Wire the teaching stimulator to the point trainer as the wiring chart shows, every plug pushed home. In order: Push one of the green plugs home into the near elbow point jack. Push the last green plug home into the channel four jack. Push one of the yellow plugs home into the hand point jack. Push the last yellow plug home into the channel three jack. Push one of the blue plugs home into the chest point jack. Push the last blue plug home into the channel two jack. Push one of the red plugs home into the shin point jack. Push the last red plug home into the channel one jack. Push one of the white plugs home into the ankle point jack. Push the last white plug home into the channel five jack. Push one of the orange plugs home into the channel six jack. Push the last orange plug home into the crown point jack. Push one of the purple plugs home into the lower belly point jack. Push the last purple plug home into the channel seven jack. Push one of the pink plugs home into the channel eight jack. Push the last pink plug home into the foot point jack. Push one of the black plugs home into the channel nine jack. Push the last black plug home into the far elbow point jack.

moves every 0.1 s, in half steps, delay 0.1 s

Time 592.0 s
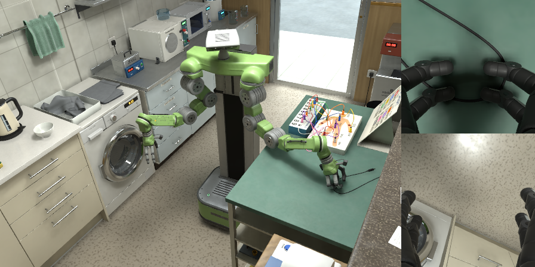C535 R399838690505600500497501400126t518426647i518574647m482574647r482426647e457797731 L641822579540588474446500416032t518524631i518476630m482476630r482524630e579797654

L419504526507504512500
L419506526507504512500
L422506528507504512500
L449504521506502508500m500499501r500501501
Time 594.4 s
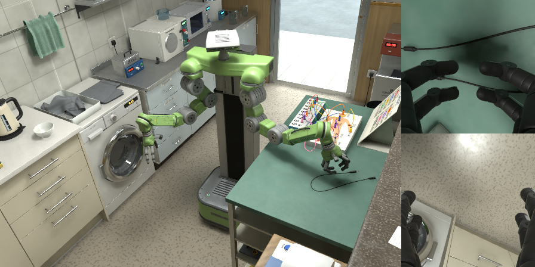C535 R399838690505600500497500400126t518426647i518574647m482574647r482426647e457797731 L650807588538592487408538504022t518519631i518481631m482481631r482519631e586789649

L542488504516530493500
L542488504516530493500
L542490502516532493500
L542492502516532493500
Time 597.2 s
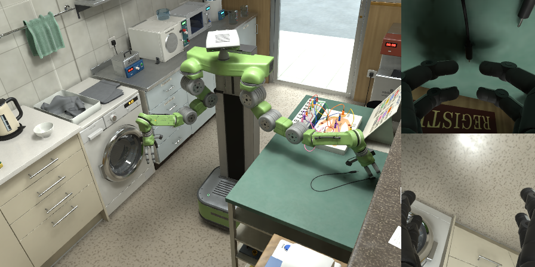C535 R399838690505600500497500400126t518426647i518574647m482574647r482426647e457797731 L691813585555583501499499600022t518519631i518481631m482481631r482519631e605783638

L516536505499492470500
L508532504501492472500
L502526502499494476500
L500516502499498486500
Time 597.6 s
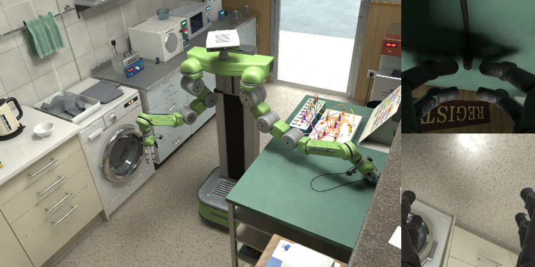C535 R399838690505600500497500400126t518426647i518574647m482574647r482426647e457797731 L694821586570571505493500600022t518519631i518481631m482481631r482519631e600793639

L498504502500500494500
hold
hold
Lt500496500i500503500m500503500r500497500
Lt500494500i500505500m500505500r500495500
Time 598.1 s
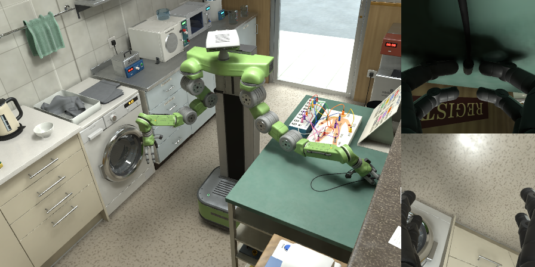C535 R399838690505600500497500400126t518426647i518574647m482574647r482426647e457797731 L694821586572569505493500600021t518518630i518481631m482482631r482518631e599794639

Lm500505500r500495500
Lt500496500i500505500m500505500r500495500
Li500505500m500505500r500495500
Lt500498500i500505500m500505500r500495500
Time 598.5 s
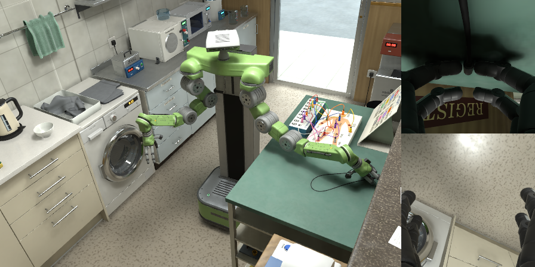C535 R399838690505600500497500400126t518426647i518574647m482574647r482426647e457797731 L694821586572569505493500600010t518513630i518487630m482487631r482513631e599794639

Lt500502500i500499500m500505500r500495500
Li500499500m500505500r500495500
Lm500505500r500495500
Lt500496499i500506498m500504497r500496497
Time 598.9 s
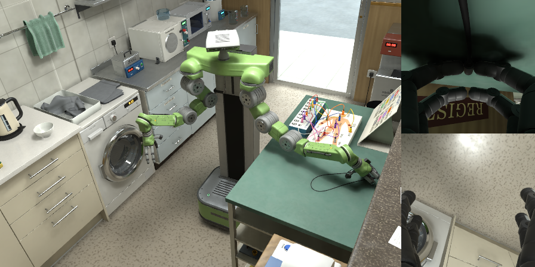C535 R399838690505600500497500400126t518426647i518574647m482574647r482426647e457797731 L694821586572569505493500600010t518514630i518487630m482493631r482507631e599794639

Lt500492497i500512494m500509493r500491493
Lt500489494i500516491m500513489r500487489
L500498502m500512491r500488491
L500492502t500490495m500513492r500487492
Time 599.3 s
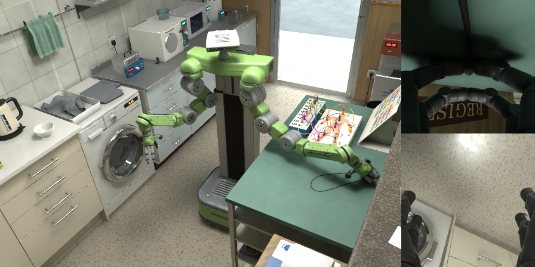C535 R399838690505600500497500400126t518426647i518574647m482574647r482426647e457797731 L694821586572569505493500600007t518512630i518489630m482494629r482506629e599794639

L500484502t500492496i500514493m500511493r500489493
L500472502t500495498i500509496m500507497r500493497
L500464502t500496498i500508496m500506497r500495497
L500456504
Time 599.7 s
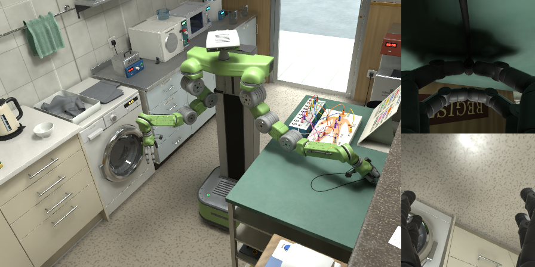C535 R399838690505600500497500400126t518426647i518574647m482574647r482426647e457797731 L694817586572569505493500600006t518512630i518489631m482494630r482506630e600792639

L500454504
L500468502
hold
hold
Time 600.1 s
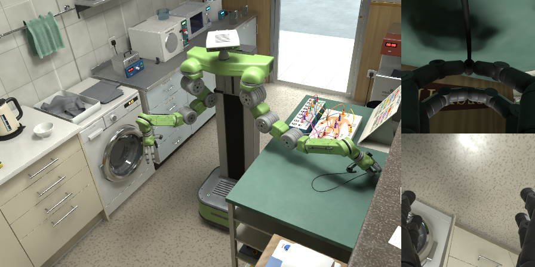C535 R399838690505600500497500400126t518426647i518574647m482574647r482426647e457797731 L694810586572569505493500600006t518512630i518489631m482494630r482506629e601790638

hold
L494488506490492501500
L490478507482486505500
L484476509476484507500
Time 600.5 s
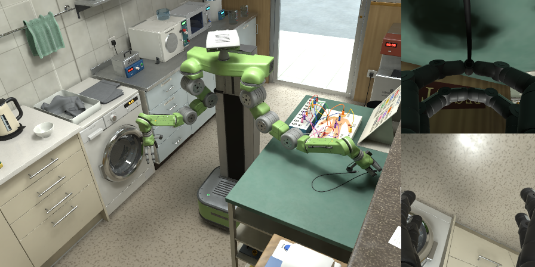C535 R399838690505600500497500400126t518426647i518574647m482574647r482426647e457797731 L693807586570571503486509599006t518512630i518489631m482494630r482506629e601789638

L480480509472482507500
L476482509472480509500t500495497r500494496
L471480511474478509500t500494497i500510495m500508496r500492496
L467478510474478509500t500493496i500511494m500509495r500491495
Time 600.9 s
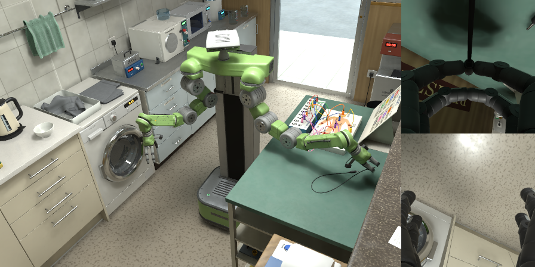C535 R399838690505600500497500400126t518426647i518574647m482574647r482426647e457797731 L688804588566575499472526592006t518512630i518489631m482494630r482506629e600790640

L463480510473478511500t500492495i500513492m500511493r500489493
L459478512473478511500t500491494i500514491m500512492r500488492
L457480512475478511500t500490494i500516490m500513491r500487491
L457480510475476511500
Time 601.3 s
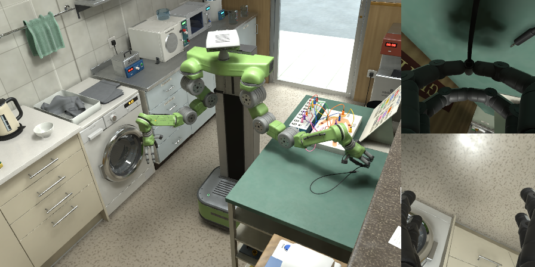C535 R399838690505600500497500400126t518426647i518574647m482574647r482426647e457797731 L679800590561579494455541580006t518512630i518489630m482495629r482505629e597791643

L455480510475476513500r500487492
L453480510475476513500
L453482510477476513500
L453484510477476513500
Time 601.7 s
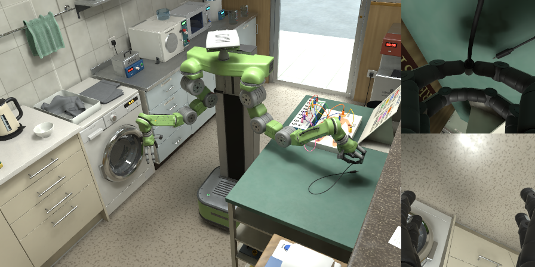C535 R399838690505600500497501400126t518426647i518574647m482574647r482426647e457797731 L669796591556582489438550561006t518512630i518489630m482495629r482505629e593790645

L453484510477476513500
L455484510477476515500
L458484508477476515500
L460486508479474515500
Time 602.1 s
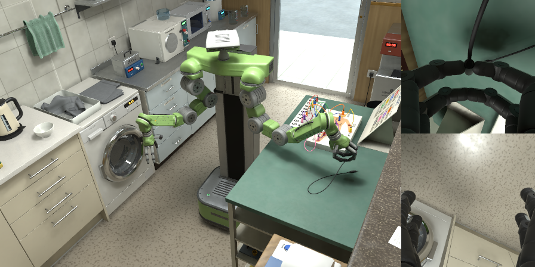C535 R399838690505600500497501400126t518426647i518574647m482574647r482426647e457797731 L659793593550585484424552539006t518512630i518489630m482495629r482505629e590789648

L460488506479474515500
L464490506479476515500
L468492506481476517500
L474492505481474517500
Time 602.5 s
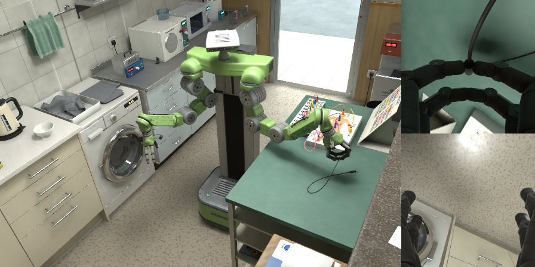C535 R399838690505600500497501400126t518426647i518574647m482574647r482426647e457797731 L651791594544588480413547516006t518512630i518489630m482495629r482505629e586786652

L478494505481474517500t500492495i500514492m500511493r500489494
L482496505481474517500t500495497i500509495m500507496r500494497
L488498503483476515500t500496498i500508496m500505497r500495498
L494498502492486510500
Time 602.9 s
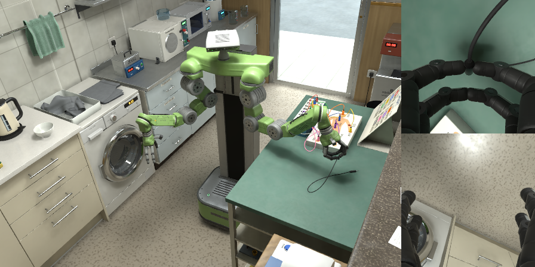C535 R399838690505600500497500400126t518426647i518574647m482574647r482426647e457797731 L647791594537590476407536492006t518512630i518489631m482494630r482506629e585784654

hold
hold
hold
hold
L500498504498500500500
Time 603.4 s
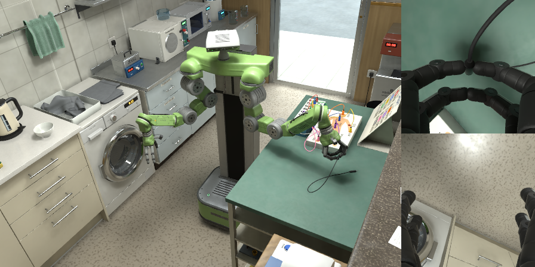C535 R399838690505600500497500400126t518426647i518574647m482574647r482426647e457797731 L646791594536590476407535490006t518512630i518489631m482494630r482506629e585783654

hold
hold
hold
B501499501
B504495507
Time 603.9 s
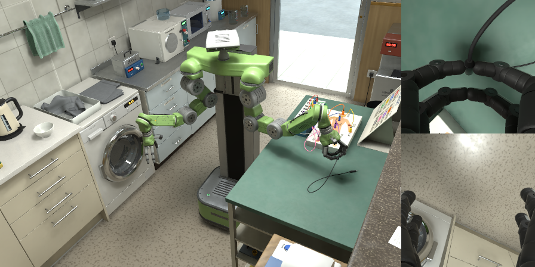C535 R399838690505600500497500400126t518426647i518574647m482574647r482426647e457797731 L646791594536590475407535490006t518512630i518489631m482494630r482506629e585783655

B510489516
B517482525
B523476533
B528470541
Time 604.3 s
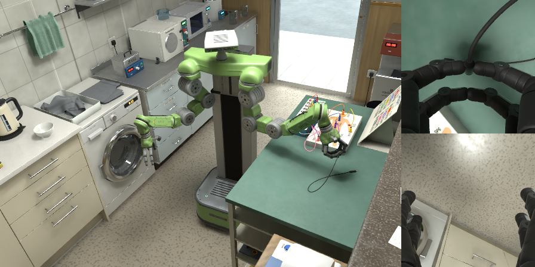C535 R394837681504600500503500400126t518426647i518574647m482574647r482426647e448797724 L647791600537590477407535484006t518512630i518489631m482494630r482506629e580783657

B533465548
B538461554
B542458560
B544455564
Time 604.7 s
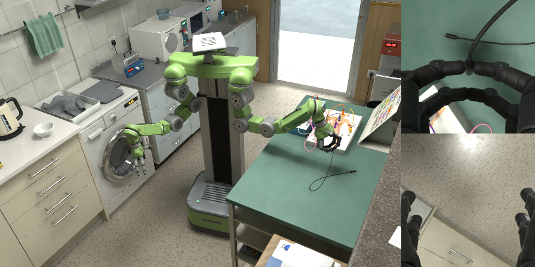C535 R382837656504600501518500402126t518426647i518574647m482574647r482426647e427797705 L644791615541590483411535470006t518512630i518489631m482494630r482506629e569783661

B546453566
B548452568
B549451570
B548452568
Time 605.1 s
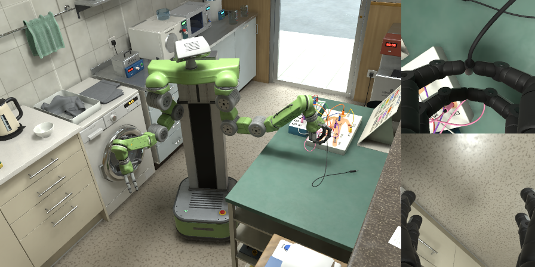C535 R372837620504600502538500408126t518426647i518574647m482574647r482426647e406797677 L637791634543590492419535453006t518512630i518489631m482494630r482506629e554783664

B547454566
B545456564
B541458559
B537462553
